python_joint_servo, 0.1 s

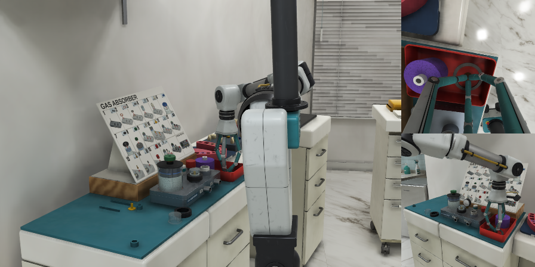R joints 64 103 -87 58 -70 72 -13, 242 -823 35, 0 0 -100, -81 59 0, 3, tips 0 -9 199, 7 3 199, -6 4 199. Torso joints 323. Base. Camera -52 1101 665, 19 -95 -24, -98 -20 -1
arm.servo_j([1.114, 1.806, -1.512, 1.011, -1.229, 1.261, -0.219])
arm.gripper.move(0.003)
arm.move_thumb(0.000, -0.009, 0.199)
arm.move_index(0.007, 0.003, 0.199)
arm.move_middle(-0.006, 0.004, 0.199)
torso.move(0.323)
base.move(0.000, 0.000, 0.000)

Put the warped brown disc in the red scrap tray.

arm.servo_j([1.113, 1.807, -1.516, 1.013, -1.225, 1.256, -0.220])
arm.gripper.move(0.000)
arm.move_thumb(0.000, -0.008, 0.198)
arm.move_index(0.006, 0.002, 0.199)
arm.move_middle(-0.005, 0.003, 0.198)
